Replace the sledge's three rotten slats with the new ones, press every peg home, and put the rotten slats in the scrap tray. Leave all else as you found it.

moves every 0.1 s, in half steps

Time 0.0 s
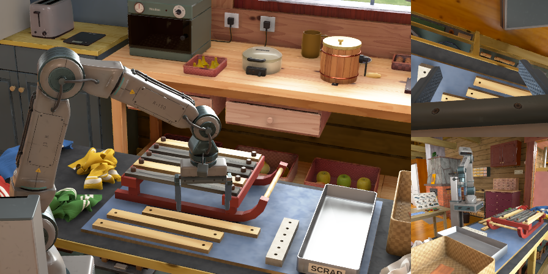C525 R497712598500600500400500495110e419617581

hold
R500494500
R500480500e500482500
R500464500e500464500
R500456500e500456500
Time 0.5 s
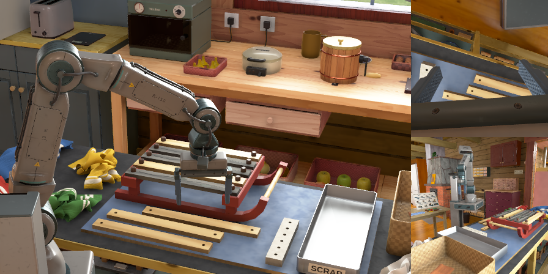C525 R497706598500600500400500495110e419613581

R500456500e500458500
R500464500e502460502
R500482500e502474502
hold
hold
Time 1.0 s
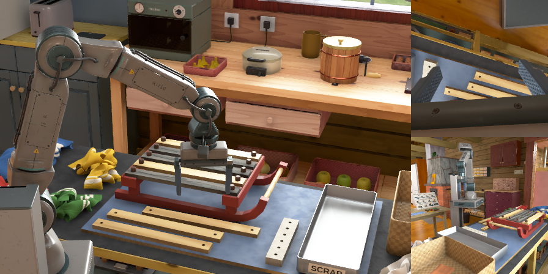C525 R497701598500600500400500495110e419605581

hold
hold
hold
B500500496
B500500488
B500500475
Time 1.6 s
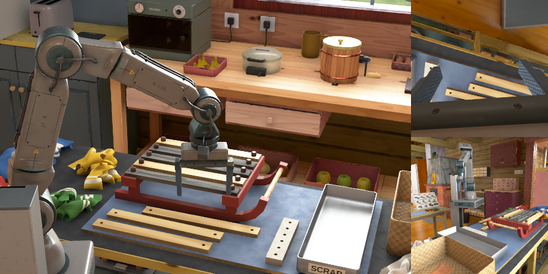C525 R498700596500600500400500497110e419605581

B500500463
B500500452
R500498498 B500500444
B500500437
R502500498 B500500431
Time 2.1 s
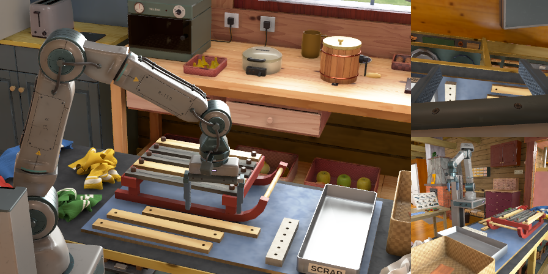C525 R503700575500600500401500517110e423605576

B500500425
B501500422
B501500421
B500500421
B500500423
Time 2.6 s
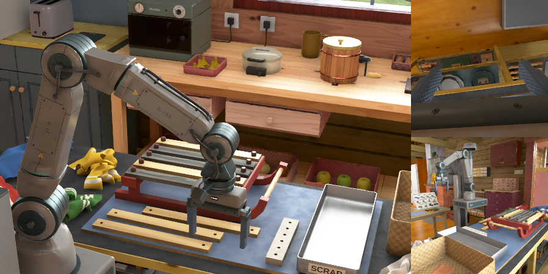C525 R504700543500600500410500544110e427605568

B500500428
B500500434
B500500441
B500500449
R500500502 B500500460
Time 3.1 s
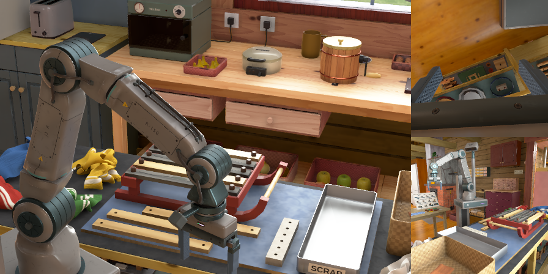C525 R498700519500600500423500563110e429605560

B500500471
B500500482
B501500493
R500500502 B506500508
B516500526
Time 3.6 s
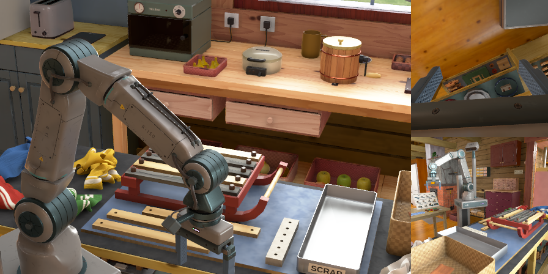C525 R497700517500600500425500566110e429605559

R503500506 B528501544
B537502558
B542503565
B544503567
B543503563
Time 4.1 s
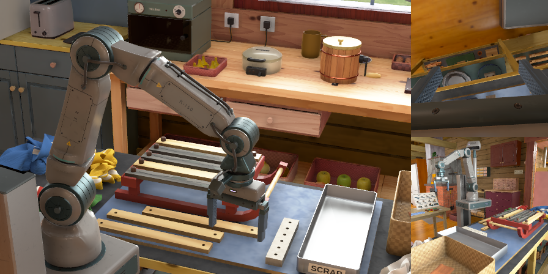C525 R517700559500600500412500547110e440605582

B539502556
B531501544
B520501530
B508500514
R499498494
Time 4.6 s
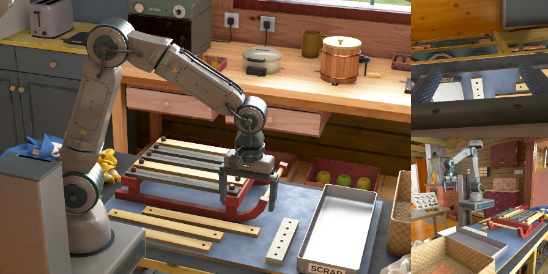C525 R523700584500600500407500536110e445605599

hold
hold
hold
hold
hold
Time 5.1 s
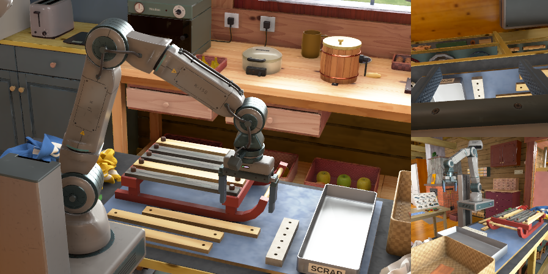C525 R523700582500600500407500536110e444605599

R491504526500494500500
R480508557500486500500
R470512581500480500500
R465514594500476500500
R462516601500474500500
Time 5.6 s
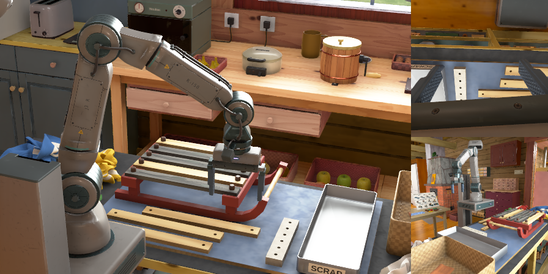C525 R516703601500600500402500521110e439604601

R462516603500472500460
R462516603500474500460
R464516602500474500460
R462516603500474502476
R462516601502474502500
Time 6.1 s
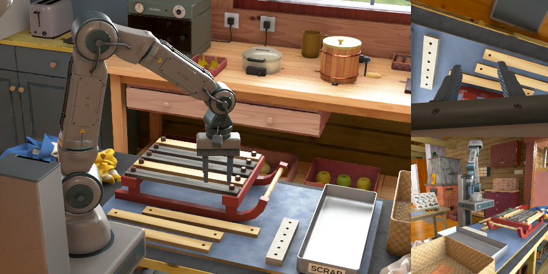C525 R505708629500600499400500496050e435603605

R464516600502474500500
R464516600500474500500
R462518603500474500500
R464516602502474500500
R462516601502474500500
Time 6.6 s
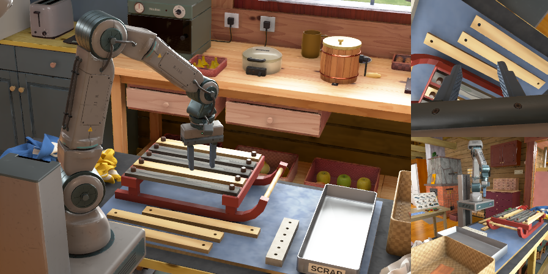C525 R495712657501600500404501471050e437604611

R462516601500474502500
R464516602500474502500
R464516602502474500500
R462516603502472500500
R462516603500472500500
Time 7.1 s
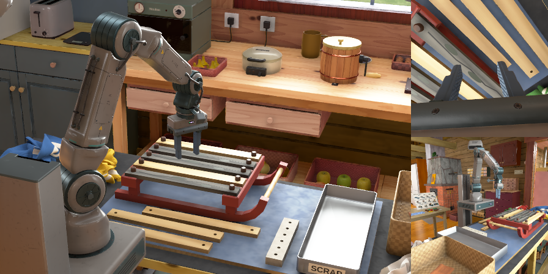C525 R485717685500600500415500448050e444608623

R462518603500474500500
R462518601502474500500e532528553
R462516601502474500500
R466516600500474500500
R464516602500474500500
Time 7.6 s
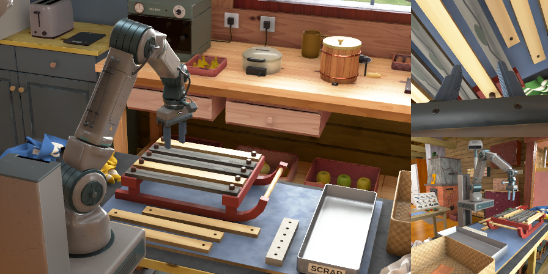C525 R475721712500600499430500428050e452616639

R462516603502474500500
R462516601502474500500
R464516602500474500500
R464518602500474502500
R462518601502474502500
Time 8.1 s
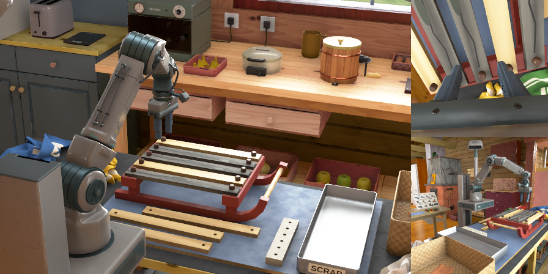C525 R464726740500600499450499413050e455630659

R464516600502474500500
R465516596502476500500
R473524572502482500500
R485528541502490500500
R497518515500496500500
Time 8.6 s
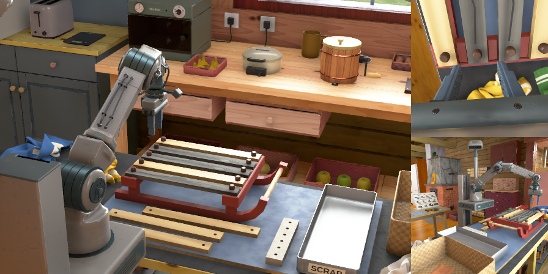C525 R457732759500600500465500406050e452646675

R501506504
hold
R500498500502500500500
hold
hold
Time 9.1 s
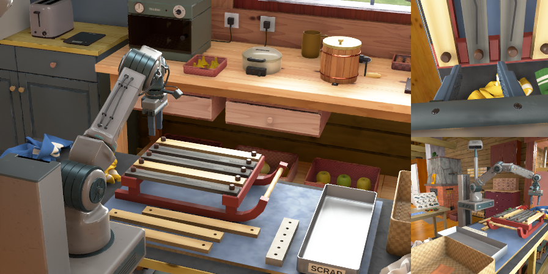C525 R457732759500600500465500406050e452647676

R502524500
R502548502
R500560502
R498556500
R500540498
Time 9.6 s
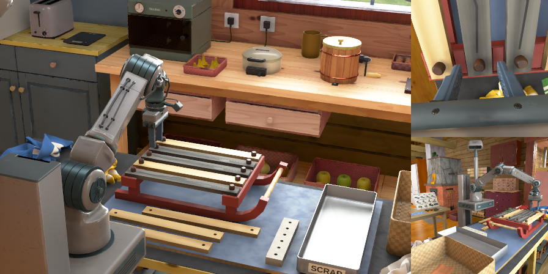C525 R457744759500600500465500406050e453652678

R502524500
R500512500
R500504500
hold
R502498500500500500460
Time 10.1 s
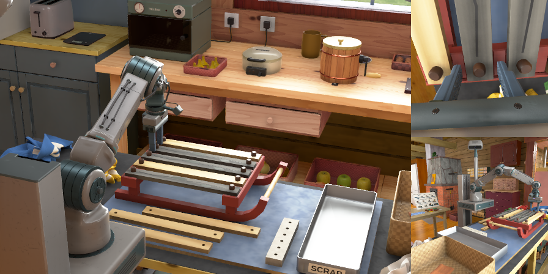C525 R457747760500600500465500406047e453653679

R500498500500500500460
R500500500500500500468
hold
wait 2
R500488500
R500474500
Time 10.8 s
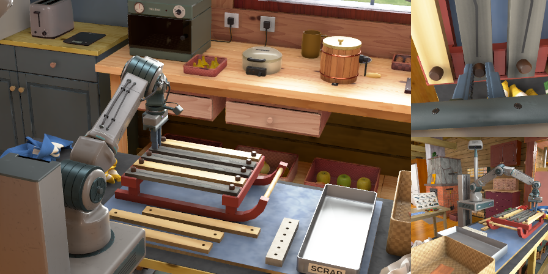C525 R458746760500600500465500406016e453653679

R500448500
R504430497
R519422484
R542438466
R565470447
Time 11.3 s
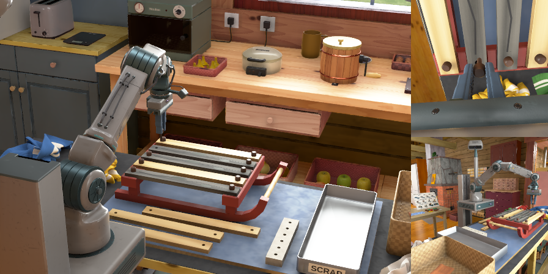C525 R464729755500600501465501406016e454644673

R579492434
R585498431
R585496431
R584498429
R583498432
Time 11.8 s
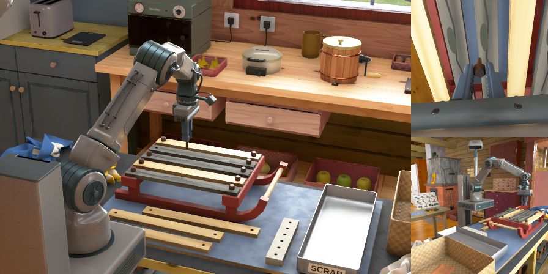C525 R487729736500600500465500406016e464636659

R583496432
R585494431
R585496431
R585496431
R585496431
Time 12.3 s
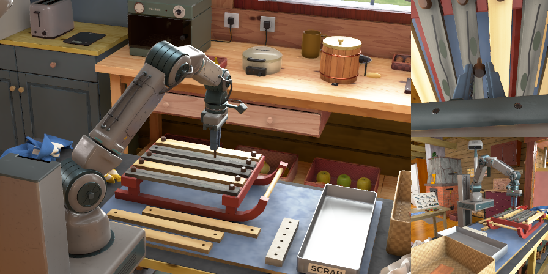C525 R510728717500600500465500406016e473633647

R585496431
R585496431
R585496431
R585496431
R585496431
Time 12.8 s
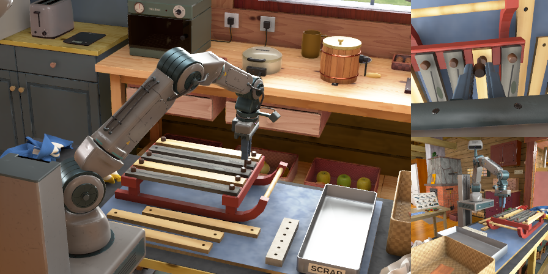C525 R533727699500600500465500406016e482634636

R585498431
R585502431500500498500
R583510432
R581524434
R573546442
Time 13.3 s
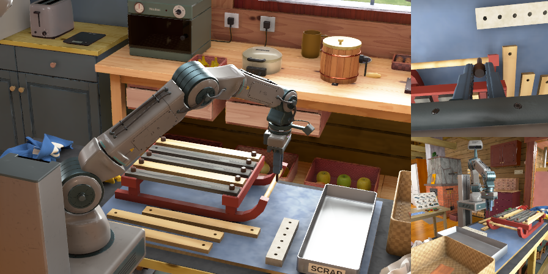C525 R556730680500600500465500406016e491641628

R562568450e545554479
R544586465
R529592478
R512580490
R503558495
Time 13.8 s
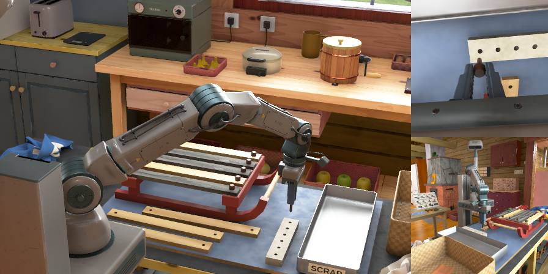C525 R565752673500600500465500406016e501655626

R500530500
hold
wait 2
R500500498
hold
R502498498
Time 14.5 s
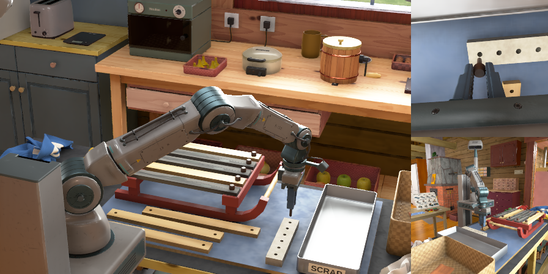C525 R565754673501600500465500406016e502657626

R502498498
R500500498
hold
hold
R500516500
R500532500
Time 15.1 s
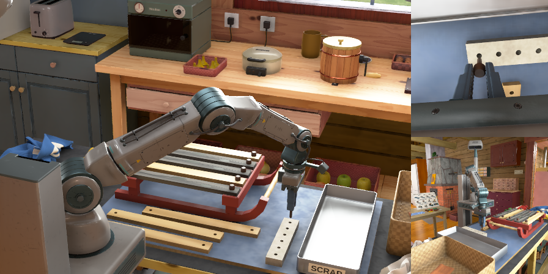C525 R565757673501600500465500406016e502657626

R498540500
R498536500
R500528500
R500520500
hold
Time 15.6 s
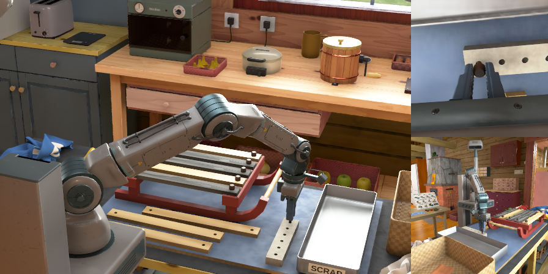C525 R565764673500600500465500406016e504662627

hold
hold
hold
R500500502500500500520
hold
R498500500
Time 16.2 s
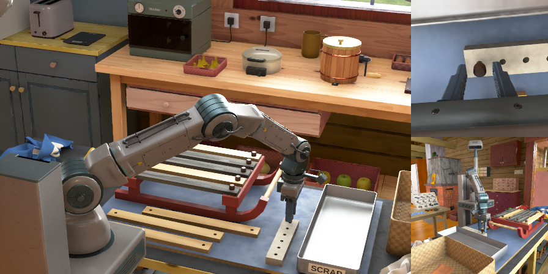C525 R565764673501600500465500406036e504662627

hold
R500494500
R500474502
R499448504
R491426518
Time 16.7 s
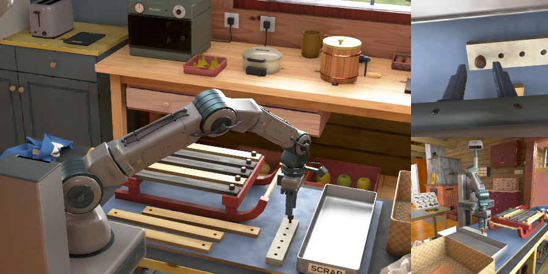C525 R565757674501600500465500406036e502659627

R480416536
R470426558
R463442574
R457464587
R454480592
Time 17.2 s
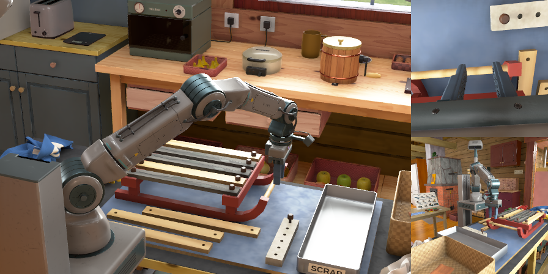C525 R555741692501600500465500406036e496651635

R455488594
R455490594
R454490592
R454490592
R456490592
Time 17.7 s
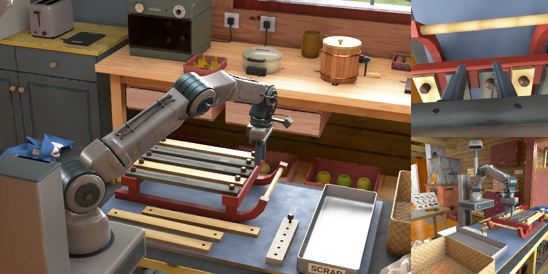C525 R542738718501600500465500406036e490656650

R457492587
R467504565
R481516538
R493514516
hold
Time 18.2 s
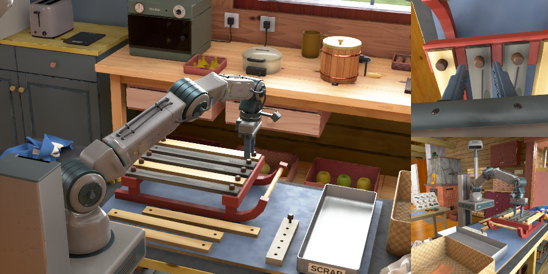C525 R536739730501600500465500406036e486663661

hold
R502520498
R502538500500500502500
R500538500
R500522500
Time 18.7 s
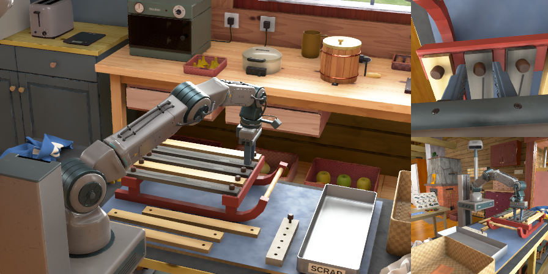C525 R537746730500600500465500406036e487666661

R498510500
hold
hold
R500500500500500500464
hold
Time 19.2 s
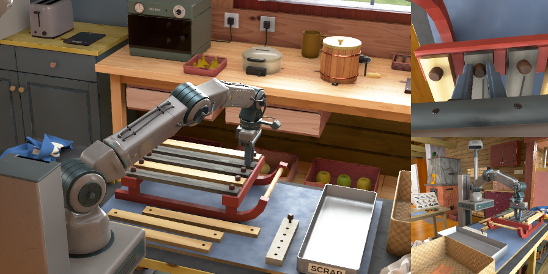C525 R536747730500600500465500406017e487667661

hold
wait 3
R500488500
R500474500
R500448500
R501428496
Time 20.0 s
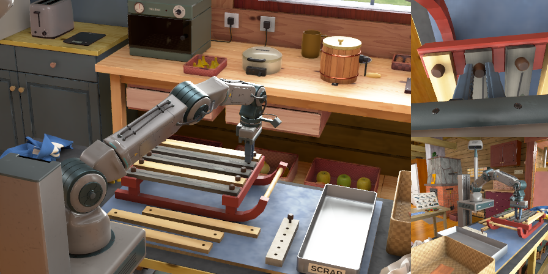C525 R536742730499600500465499406016e486665661

R505428475
R515448448500500500500
R524474424
R527494407
R528504399
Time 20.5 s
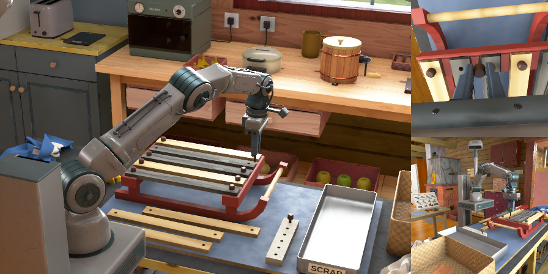C525 R541731715500600500465500406016e487651649

R530504399
R528504399
R528504401
R528504401
R528504401e510478435
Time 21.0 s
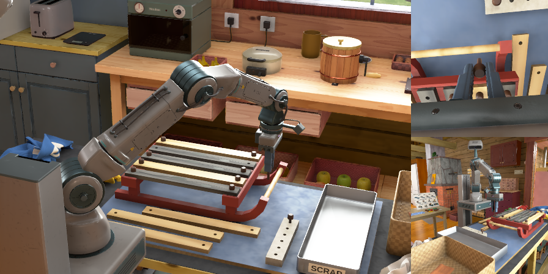C525 R549732688500600500465500406016e490641631

R528506401
R530510401
R527528407
R525546416
R518570436
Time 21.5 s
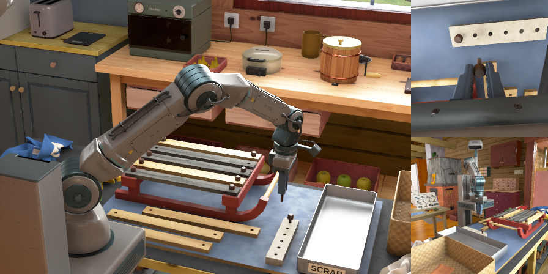C525 R557738662500600500465500406016e494639617

R512584457
R506574479
R500552492
R500526498
hold
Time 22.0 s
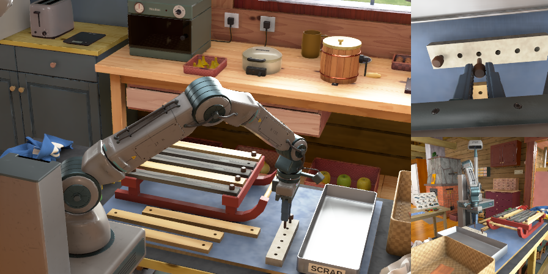C525 R559754656500600500465500406016e499646615

hold
hold
R500500500
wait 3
R500516500
R500532500
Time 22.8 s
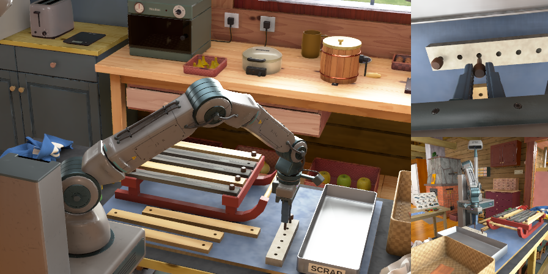C525 R559757656500600500465500406016e499647615

R500540502
R500536502
R498528500
R500518500
hold
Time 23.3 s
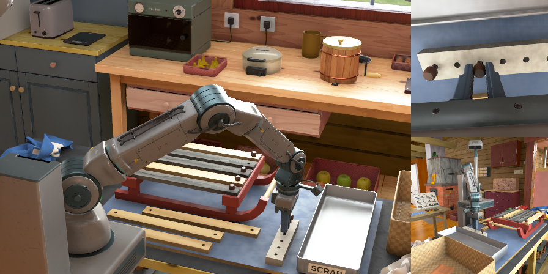C525 R559764656500600500465500406016e502652617

R500502498
hold
hold
R500500500500500500520
R498500502
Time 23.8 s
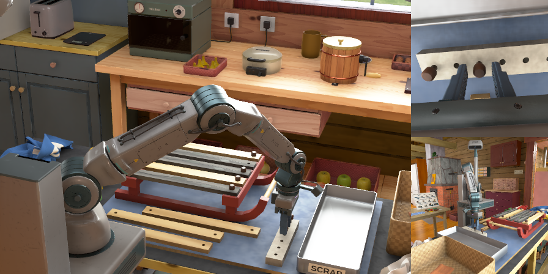C525 R559765656500600500465500406036e502652617

hold
hold
R500496500
R500474500
R499446504
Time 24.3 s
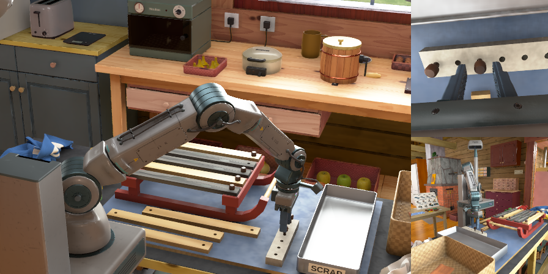C525 R559761656500600500465500406036e501651617

R490420514
R480408526500500502500
R470412544503500504500
R458426561503500506516
R449448575501500508500
